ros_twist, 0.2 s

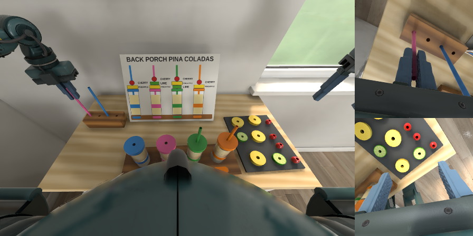R 337 -412 270, -1 0 -100, -43 -90 0, 72. L 468 404 175, -1 0 -100, 26 -96 0, 7. Base. Head 0 50. Camera 106 0 471, 64 0 -77, 0 -100 0

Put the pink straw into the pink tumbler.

right_twist: {linear: {x: 0.000, y: 0.000, z: 0.000}, angular: {x: 0.00, y: 0.00, z: 0.00}}
right_gripper: {position: 0.072}
left_twist: {linear: {x: 0.000, y: 0.001, z: 0.072}, angular: {x: 0.00, y: 0.00, z: 0.00}}
left_gripper: {position: 0.000}
cmd_vel: {linear: {x: 0.000, y: 0.000}, angular: {z: 0.00}}
head: {pan: 0.00, tilt: 0.00}
